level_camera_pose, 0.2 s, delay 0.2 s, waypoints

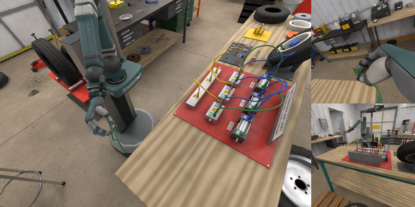R -214 459 250, 66 51 -55, -69 11 -72, 7, tips 15 35 124, 24 56 126, 6 58 125. Base. Camera 1570, -7 78 62, 100 8 0
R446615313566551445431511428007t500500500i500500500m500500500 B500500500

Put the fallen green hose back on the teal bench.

R469627315573555460447510416000t501515495i499493498m500494497 B501500500
